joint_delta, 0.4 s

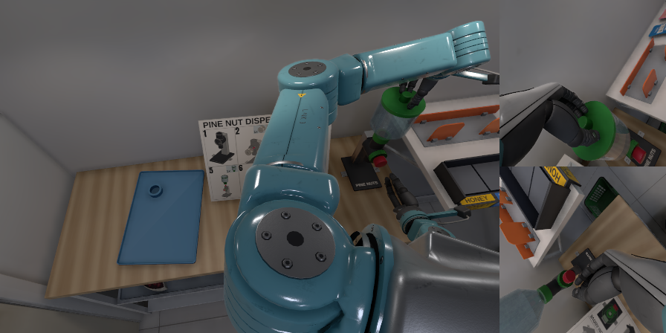R joints 32 15 -85 86 -28 -54 -117, 463 28 189, 85 53 8, 23 -22 -95, 5, tips 15 37 125, 21 57 126, 4 56 125. L joints 76 14 -75 74 38 -81 68, 598 74 365, 1 0 -100, -98 -18 -1, 38, tips 18 -18 125, 21 -71 125, 4 -71 125. Torso joints 548. Base. Camera -25 243 836, 50 23 -84, 37 -93 -3

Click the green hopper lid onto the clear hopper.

R500500500500500500500499t500500500i500500500m500501500 L502505504500511495490495t498496500i500500500m500500500 B500500500
